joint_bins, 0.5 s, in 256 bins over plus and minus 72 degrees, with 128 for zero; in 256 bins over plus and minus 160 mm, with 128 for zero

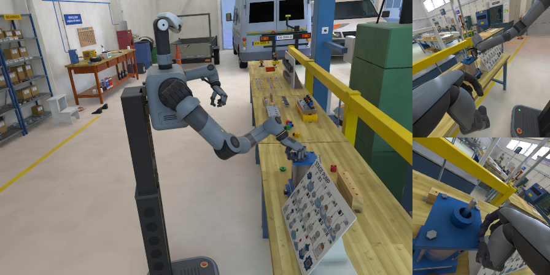R joints 35 15 -49 73 -5 -87 93, 635 -109 219, 6 -5 -100, 74 -67 7, 1, tips 15 33 107, 25 57 109, 6 44 70, -13 40 62. L joints -33 68 33 119 118 -84 -33, 331 381 393, -33 -28 -90, -64 77 0, 10, tips 18 -28 108, 26 -65 109, 6 -44 74, -13 -40 67. Torso joints 913. Base. Camera 44 -1383 933, 11 92 -38, 99 -15 -7

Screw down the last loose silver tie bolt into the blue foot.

146 103 143 86 129 103 170 11 124 115 134 129 140 135 128 128 129 128 128 130 126 127 130 130 128 128 128 27 128 128 128 128 128 128 128 128 128 128 128 128 128 128 128 128
